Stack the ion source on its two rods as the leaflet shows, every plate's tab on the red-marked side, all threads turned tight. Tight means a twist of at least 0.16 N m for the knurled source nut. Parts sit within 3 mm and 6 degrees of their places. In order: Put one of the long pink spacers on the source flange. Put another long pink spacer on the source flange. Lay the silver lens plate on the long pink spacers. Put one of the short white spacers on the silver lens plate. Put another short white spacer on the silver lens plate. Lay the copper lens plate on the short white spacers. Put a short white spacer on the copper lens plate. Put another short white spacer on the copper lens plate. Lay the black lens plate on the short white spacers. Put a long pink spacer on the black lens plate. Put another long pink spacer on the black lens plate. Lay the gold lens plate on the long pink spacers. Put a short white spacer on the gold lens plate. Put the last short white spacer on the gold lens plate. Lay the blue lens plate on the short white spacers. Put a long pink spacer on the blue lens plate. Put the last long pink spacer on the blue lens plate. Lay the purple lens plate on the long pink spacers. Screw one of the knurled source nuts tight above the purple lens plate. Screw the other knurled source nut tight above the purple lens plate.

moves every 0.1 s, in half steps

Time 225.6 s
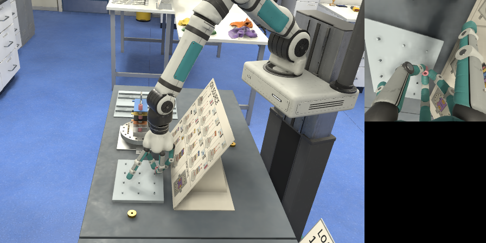C530 R492687498500600500581500442010t500488646i602467639m508510646r492511646l399467639e541540529

R499430510500508500500l504502503
R495412520500514500500i501500499l502501501
R490408537500522500500
R487412553500530498500l501500500
R482420567500534498500l503501502
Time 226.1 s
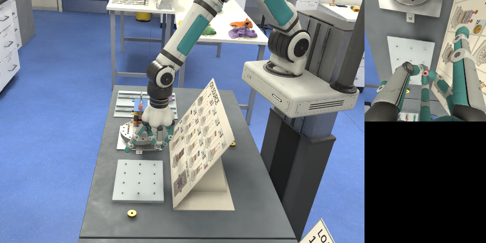C530 R490665505500600500571500429010t500488646i595469643m508510646r492511646l402468641e550527538

R479426575500534500500l505502503
R477434581500534500500
R475440585500534500500
R475446589500534498500
R474450593502534498500m494494496l502500501
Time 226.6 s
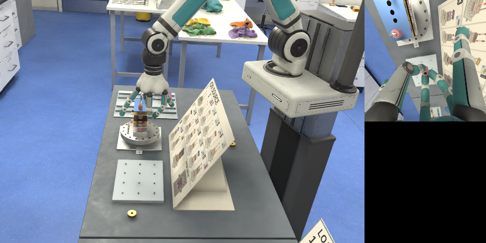C530 R483648526500600499545499411010t500488646i595469643m508510646r492511646l406470643e556518551

R474456595502534500500
R474460597502534500500
R472466598500534500500
R472474596500534500500
R475486589502526500500
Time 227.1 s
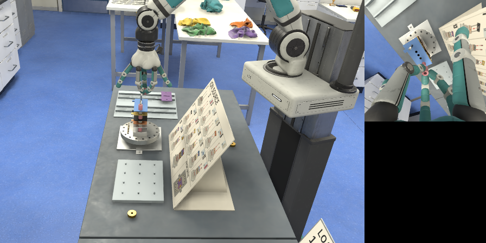C530 R475639552500600499514499401010t500488646i595469643m508510647r492511646l408470644e557516562

R479498577502518500500
R487512549
R495522524500504500500
R500518508
R502508502
